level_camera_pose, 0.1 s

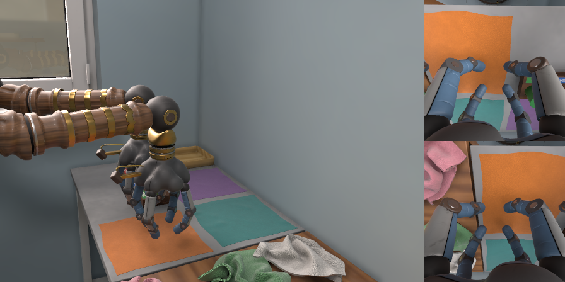R -108 472 810, 0 100 0, 30 0 95, 60, tips 0 -40 179, 40 0 179, 0 39 179, -39 0 179. L -186 473 962, -1 100 0, -95 -1 30, 60, tips 0 40 179, 39 0 179, 0 -40 179, -40 0 179. Base. Camera 1341, 1 30 96, 100 -3 0
R473618452500600500530500595060t500500500i500500500m500500500r500500500 L453618490499600500405499530060t500500500i500500500m500500500r500500500 B500500500

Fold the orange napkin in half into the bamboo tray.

R473618451500600500530500595060 L453618490500600500405500531060r501500500 B501501501
